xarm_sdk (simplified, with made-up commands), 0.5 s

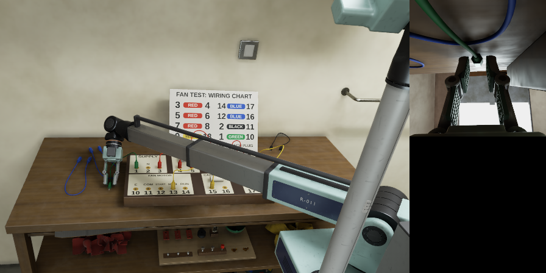R 604 728 21, -71 7 -70, -11 -99 0, 23. Base. Camera -560 622 884, 85 -18 -49, -16 -98 9
arm.set_servo_cartesian([603.8, 728.2, 20.9, 179.7, 45.9, -6.4])
arm.set_gripper_position(204)
base.move(0.0, 0.0, 0.0)

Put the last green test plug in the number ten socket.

arm.set_servo_cartesian([604.7, 727.0, 27.0, 179.6, 45.8, -6.4])
arm.set_gripper_position(0)
